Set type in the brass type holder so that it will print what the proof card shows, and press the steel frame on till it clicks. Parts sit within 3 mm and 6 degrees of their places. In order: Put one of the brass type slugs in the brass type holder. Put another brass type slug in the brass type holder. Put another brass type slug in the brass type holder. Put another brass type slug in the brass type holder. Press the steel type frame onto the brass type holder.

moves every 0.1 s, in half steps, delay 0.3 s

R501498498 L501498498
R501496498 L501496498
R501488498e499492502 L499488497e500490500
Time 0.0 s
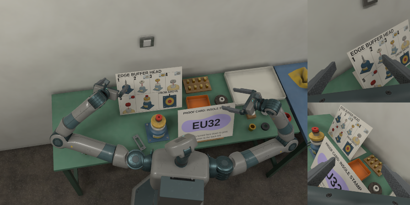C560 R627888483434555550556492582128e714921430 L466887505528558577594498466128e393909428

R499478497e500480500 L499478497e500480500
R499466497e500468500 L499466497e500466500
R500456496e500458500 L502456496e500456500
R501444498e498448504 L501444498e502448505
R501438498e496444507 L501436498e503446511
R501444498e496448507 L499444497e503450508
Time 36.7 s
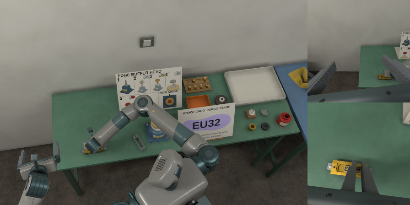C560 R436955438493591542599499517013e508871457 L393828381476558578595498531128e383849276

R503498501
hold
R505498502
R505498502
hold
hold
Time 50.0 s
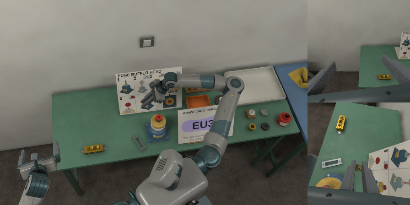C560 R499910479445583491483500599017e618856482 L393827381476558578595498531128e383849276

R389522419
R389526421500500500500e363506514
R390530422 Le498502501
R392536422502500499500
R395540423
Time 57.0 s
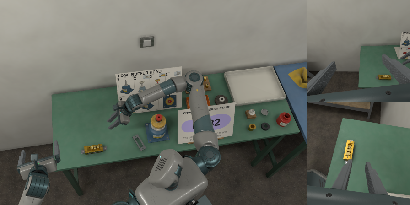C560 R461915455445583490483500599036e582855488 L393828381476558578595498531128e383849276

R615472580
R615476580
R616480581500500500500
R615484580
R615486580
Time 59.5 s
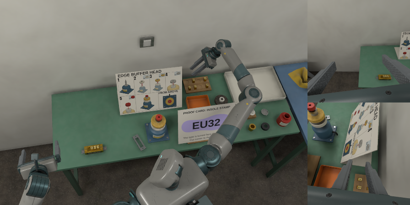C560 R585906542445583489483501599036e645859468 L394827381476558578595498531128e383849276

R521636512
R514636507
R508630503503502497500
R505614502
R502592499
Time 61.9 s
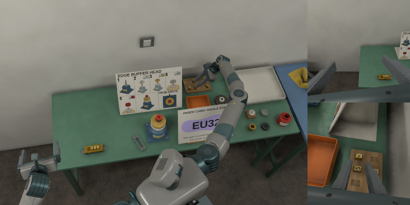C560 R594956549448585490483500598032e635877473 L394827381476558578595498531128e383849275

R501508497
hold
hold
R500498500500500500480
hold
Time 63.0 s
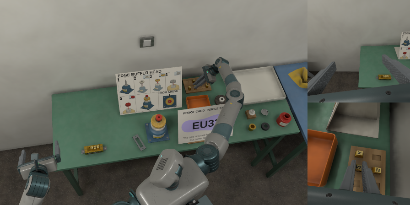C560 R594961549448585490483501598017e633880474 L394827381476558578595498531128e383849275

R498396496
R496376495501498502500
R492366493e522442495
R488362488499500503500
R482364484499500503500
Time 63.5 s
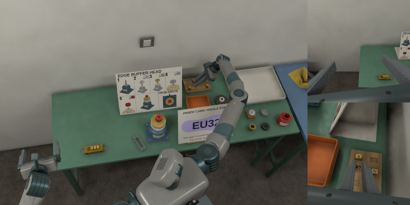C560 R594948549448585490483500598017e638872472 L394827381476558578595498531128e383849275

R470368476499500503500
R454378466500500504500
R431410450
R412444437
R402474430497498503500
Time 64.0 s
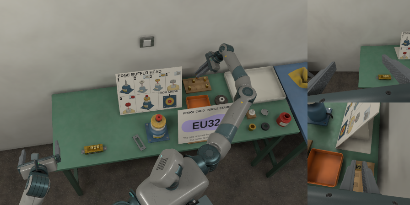C560 R590919546447584490482500598017e644861469 L394827381475558578595499531128e383849275

R403488432
R405496431
R404498429500500504500e505496496 Le499502503
R398498425
R393496423
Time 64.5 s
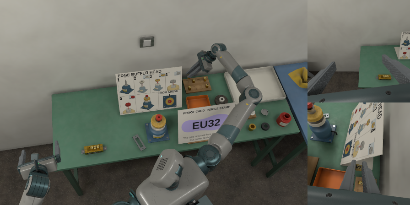C560 R571910534446583490482500598017e649860466 L394827381476558578595498531128e383849275

R388496421499500503500
R387498420
R387498420
R389498419499500503500e461496526
R389498419e456490529
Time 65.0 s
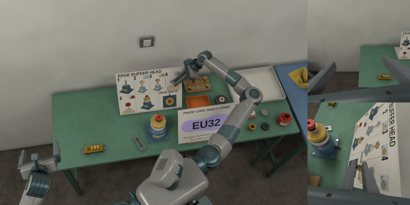C560 R548909518445583490483500598017e647859467 L394827381476558578595498531128e383849276

R389498419
R389496421
R389498421
R389498421
R389500421
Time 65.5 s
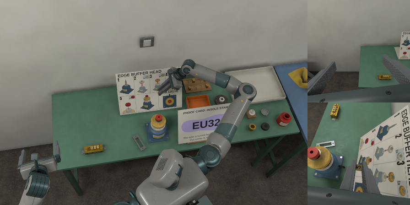C560 R523910501444582490483500599017e637858474 L394827381476558578595498531128e383849276

R389502421e410492539
R389504421e398488537
R389506421e395490534
R389510421e384492530
R391512420500500500500
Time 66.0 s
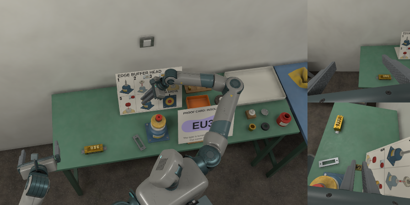C560 R499910485444582490483500598017e619856482 L393827381476558578595498531128e383849275

R392514422
R392514422
R392518422500500500500
R392522422
R395528423502500499500e366506495
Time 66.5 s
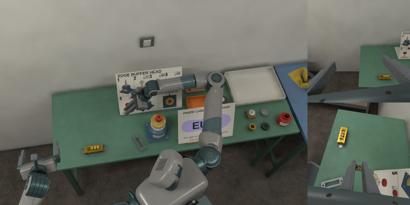C560 R474913468445583490483501598017e593855488 L393828381476558578595498531128e383849276

R395532424502500499500
R396536426
R399544427502500499500
R402550428
R407562430499500498500e379538460
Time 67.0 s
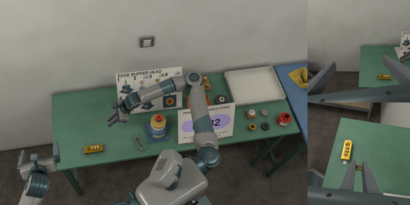C560 R450919451446583490482500598017e564857487 L393828381476558578595498531128e383849276

R412572437
R424588444502500499500
R440600455502500499500
R461598472
R481590487
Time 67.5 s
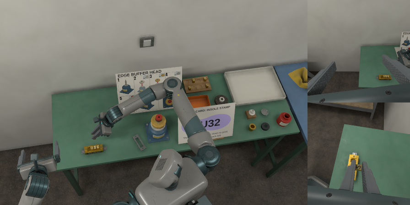C560 R429932437448584490482501598017e539866479 L393827381476558578595498531128e383848275

R497572497e487546486
R504554498
R504530500
hold
hold
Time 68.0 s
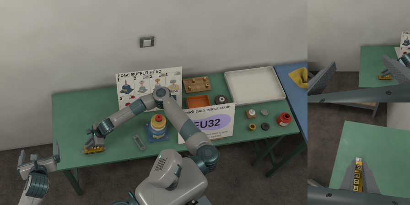C560 R421952432448585490482500598017e532878474 L393828381476558578595498531128e383849276

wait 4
R504498500
hold
R506498499
R504498500
hold
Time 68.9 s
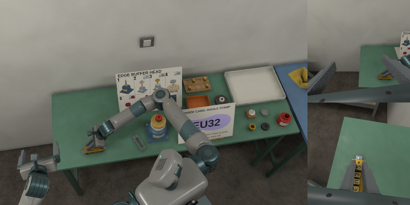C560 R422955432448585490482500598017e532879474 L393827381476558578595498531128e383849275

hold
hold
R502500499
R502502499
R502506499
R502508499
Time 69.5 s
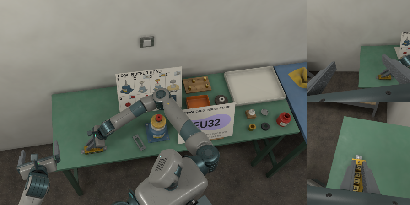C560 R422955432448585490482500598017e532879474 L393827381476558578595498531128e383849275

R504510498
R504510498
R504512498
R502512499
hold
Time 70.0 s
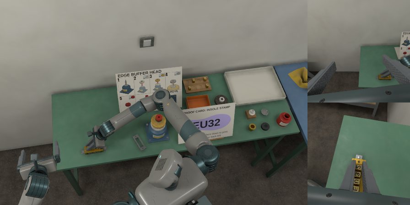C560 R422957432448585490482500598017e532881474 L393827381476558578595498531128e383849275

hold
hold
hold
R502498499
hold
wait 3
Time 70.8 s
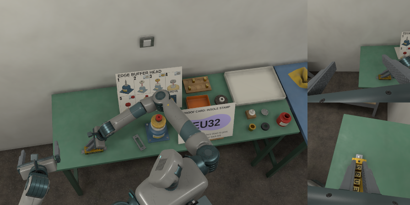C560 R422959432448585490482500598017e532882473 L393828381476558578595498531128e383849275

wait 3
R502498499500500500513 L504498498499500503460
R502494499 L504498498499500503460
R504474500 L504498498499500503460
R504450500503500501534 L504496498501500502476
R505416502
R507390506 L506500504
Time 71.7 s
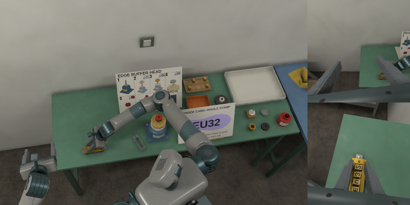C560 R421958432448585490482500598030e532881473 L393828381475558578595499531083e383849276

R511372510e509418516 L519518527497498499500
R517368514498500501500e516414517 L535538557495498498500
R522368521e526416519 L551554582493496499500
R531372530e540422521 L559562596493496499500
R537376538499500503500e549426522 L565562600492496497500
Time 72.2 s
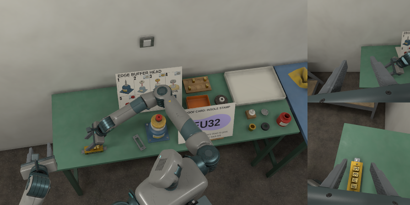C560 R423938433447585491482499598064e534867477 L394829383475558577595500532064e382848279

R545380546 L569558598492496497500
R554388552 L573560594492496497500
R560394560 L577566588492494497500
R568406568500500500500 L580572580492496497500
R574416576 L583578572492496497500
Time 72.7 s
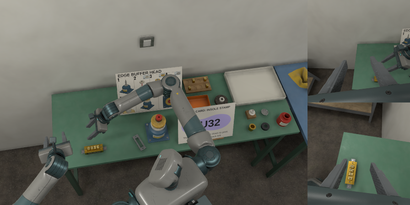C560 R429911441446584491483500598064e546851481 L407843404473563573594500535064e376844304

R581432582 L584584565492496497500e509504632
R585446587499500503500 L586586560493496499500e516506633
R590464591 L585590556493496499500e523514632
R591480595 L587592553494496496500e531518631
R592492597 L587592551494496496500e535506620
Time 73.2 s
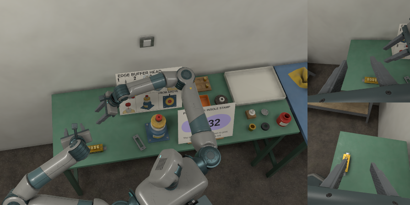C560 R445893457446584491483500598064e565844486 L424860420472568568592500538064e377843334

R593496598500502500500 L587592546494496496500e542502617
R593498598 L588592544492496497500e549490614
R594498596501502502500 L591592540491496495500e555504616
R594498596 L592592538491496495500e562500612
R591498595 L594592532491496495500e571506613
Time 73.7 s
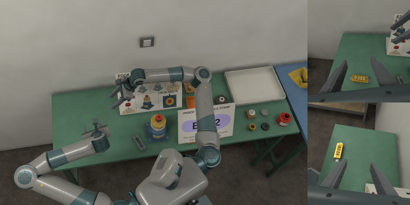C560 R464890478445583491483500599064e588847488 L442880432471572563591500541064e385843361

R581498586500500500500 L595590530494496496500e578500610
R570498572500500500500 L597588526494496496500e584504607
R544498544 L599586521494496496500e589522605
L604584517493496494500e597520599
R503498503 L605584509493496494500e601520592
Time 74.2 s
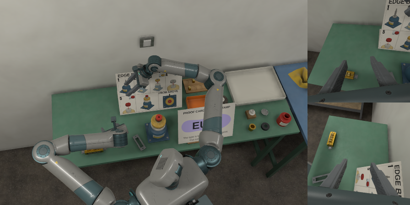C560 R484890498444582491483500599064e604851486 L462900440471576558589500545064e401843386

L602584507493496494500e602534584
L598590504491496495500e590556573
L591598503491496495500e585576562
L578608502493496494500e572586548
L564616502493496494500
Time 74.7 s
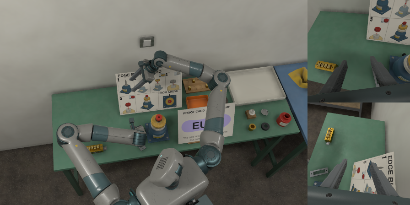C560 R488890503444582491483500599064e606851486 L484919444471580552588500548064e423850406

L548618498496496495500
L534612498496496495500
L518596496e519568503
L510574498
R500498496 L503544497
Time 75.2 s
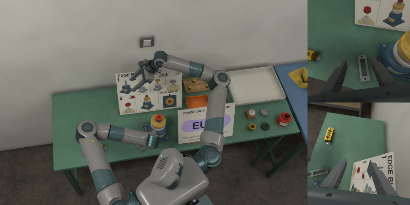C560 R488890503444582491484500599064e606851486 L499944445472584547586500551064e437869414

L501520497
hold
hold
hold
hold
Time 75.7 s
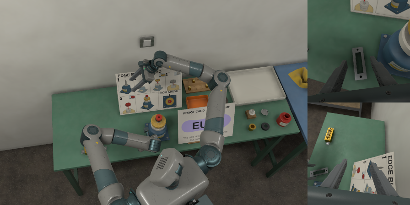C560 R488890503444582491484500599064e606851486 L501956445472585546586500552064e439876414

hold
R498498496 L500498496
R495498494 L499496494
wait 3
L499498498
hold
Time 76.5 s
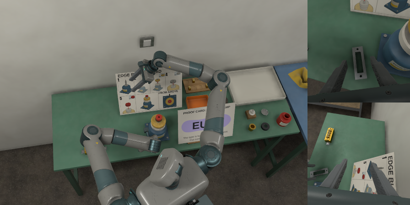C560 R487890502444582491484500599064e605851486 L501956444473585546586500552064e439876414

L496502502500500500494
L490518511
L484534518
L486542517
L492540510500502500500
L497534503
L499528498500500500492
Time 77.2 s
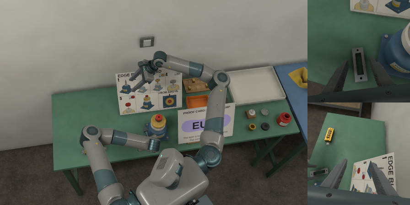C560 R487890502444582491484500599064e605851486 L500960447472585545585500552058e437878413

L499520498
L501514497
L499508498
hold
hold
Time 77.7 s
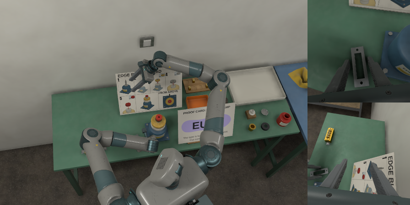C560 R487890502444582491484500599064e605851486 L499967448472585545586500552050e438883412

L500498496500500500497
L500498496500500500497
L501498497500500500473
hold
L499498498
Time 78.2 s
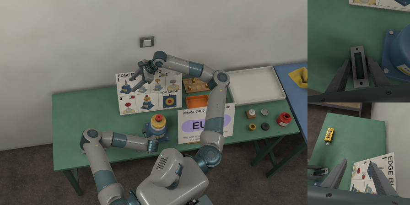C560 R487890502444582491484500599064e605851486 L499968448472585545586500552047e438883412

hold
L498494496
L494480496500498500500e496484502
L483468492500490500500e489478500
L460462485500480500500e477480493
L438462480500470500500e462484484
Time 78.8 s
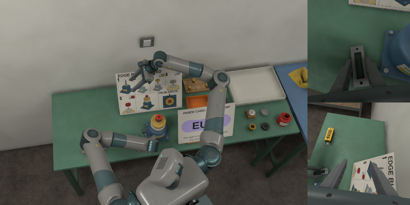C560 R487890502444582491484500599064e605851486 L499967448472585545586500552037e438882412

L425466479500462500500e458490480
L422468483499456498500e460492479
L425472484497454497500e460490479
L425472486496454495500
L425472486495454494500
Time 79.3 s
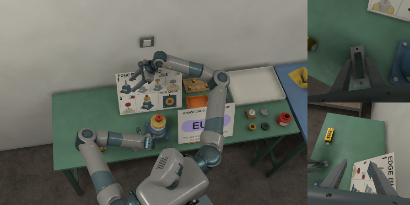C560 R487890502444582491484500599064e605851486 L487960445464585538572500569037e430879409

L427472485495454494500
L429474484494456492500
L432476485496456491500e452490467
L432476487498456490500e459472472
L434478486499454492500e460460474
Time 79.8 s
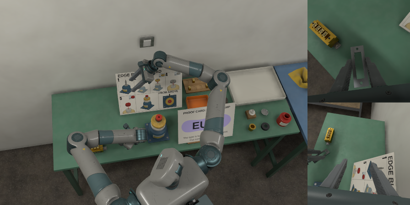C560 R487890502444582491484500599064e605851486 L471954442458588520544500590037e420877403

L438480484498454496500e465470476
L442484483499454498500e473482479
L443488482501456506500e486492489
L446494483501458513500e498480501
L452498482500460520500e514468516
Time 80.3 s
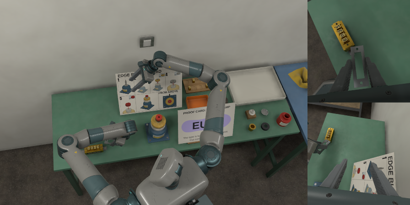C560 R487890502444582491484500599064e606851486 L457950439458591504512500599037e411871397

L460498485498466521500e524464524
L476496491498478516500
hold
hold
hold
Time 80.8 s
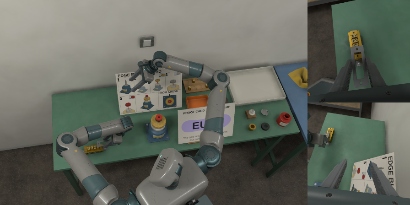C560 R487890502444582491484500599064e606851486 L447950437449585492484500599037e413866400

hold
L472498491
L445500485
L418504480
L411510479
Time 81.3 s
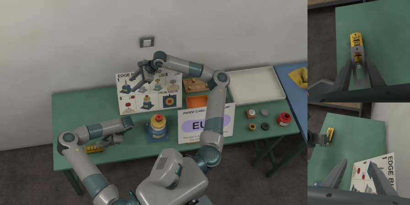C560 R487890502444582491484500599064e605851486 L446950436448585491483500599037e413865399

L424516482
L447524485
L472528491500498500500
L489528494
L497518497
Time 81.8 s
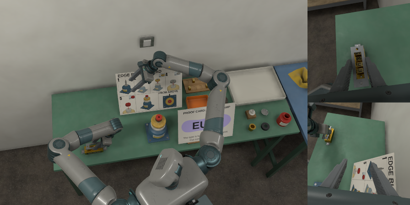C560 R487890502444582491484500599064e606851486 L430953433448585491483500599037e403865390

L499508498
hold
hold
hold
L501500497500502500500
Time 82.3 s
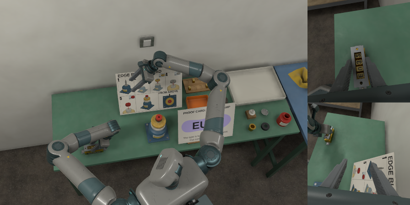C560 R487890502444582491484500599064e606851486 L428957433448585490482500598037e402868389

L501502497
L499506498
L499508498
L499510498
L501512497
L501510497e504502505
L499508498
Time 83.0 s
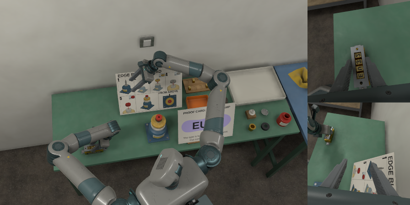C560 R487890502444582491484500599064e606851486 L428958433448585490483501599037e402869389

L499506498
L501502497502500499500
hold
hold
hold
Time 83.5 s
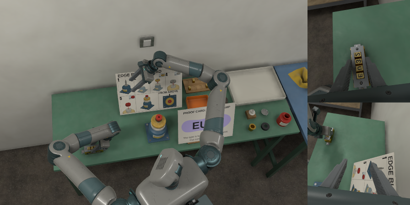C560 R487890502444582491484500599064e606851486 L428960433448585491483500598037e403869389

L499504498
L499510498
L499514498
L499518498
L499524498
L499528498
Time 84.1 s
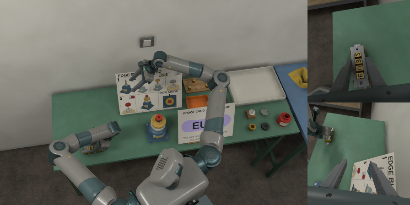C560 R487890502444582491484500599064e606851486 L428960433448585491483500598037e403870389

L501530497
L499500498500500500500
L499500498501500497500
hold
hold
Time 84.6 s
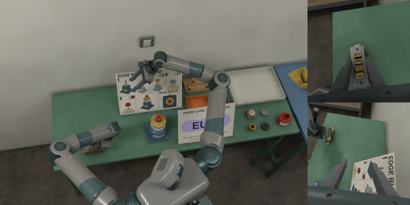C560 R488890502444582491484500599064e605852486 L428960433446584491483500598037e404870390

hold
hold
L501496497500502496500
L501494497
hold
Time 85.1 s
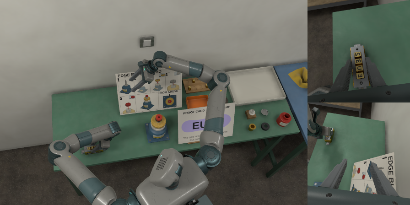C560 R487890502444582491484500599064e606851486 L428960433447584491483500598037e403870390

hold
hold
L501496497500500500500
hold
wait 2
L501498497500500500514
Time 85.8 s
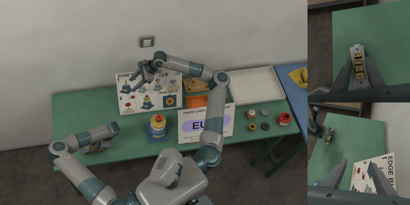C560 R487890502444582491484500599064e606851486 L428960433448585491483500599037e403870389

hold
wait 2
L500488496
L503460497
L511426500500500500533
L525404502
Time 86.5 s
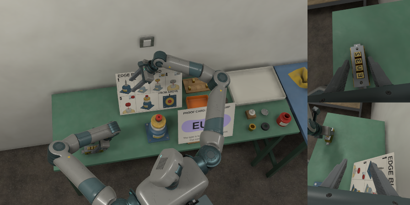C560 R487890502444582491484500599064e606851486 L428960433448585491483500599051e403870389

Re492502501 L542396505e519430522
L556406508e536416536
L556424508e538426535
L539454504e526456523
Le511484510
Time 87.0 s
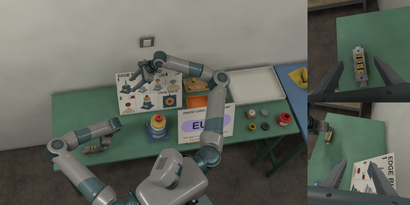C560 R487890502444582491484500599064e606851486 L433944434448585491483500599084e405857392

hold
hold
hold
hold
hold
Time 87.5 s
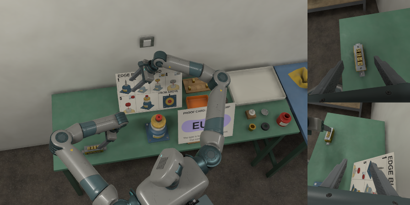C560 R487890502444582491484500599064e606851486 L439936435448585491483500599084e408851395

hold
L501498497
hold
hold
hold
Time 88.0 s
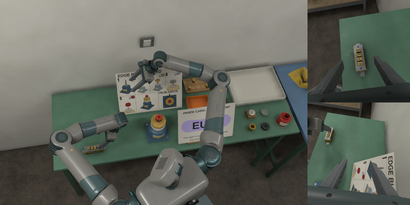C560 R487890502444582491484500599064e606851486 L439936435448585491483500599084e408851395

hold
L499500498
hold
hold
hold
